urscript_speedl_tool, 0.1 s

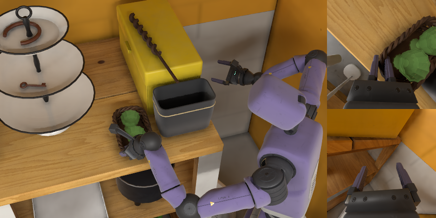R 229 1189 1354, -85 18 50, 34 -54 77, 68. L -118 1160 918, -50 76 41, 52 -12 84, 13. Camera 1200, 1 72 69, 100 -1 0

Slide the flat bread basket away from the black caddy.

speedl(in_tool([0.000, 0.000, 0.000, 0.00, 0.00, 0.00]), a=5) # right
rq_move(0) # right
speedl(in_tool([0.048, 0.035, 0.045, 0.00, 0.00, 0.00]), a=5) # left
rq_move(218) # left
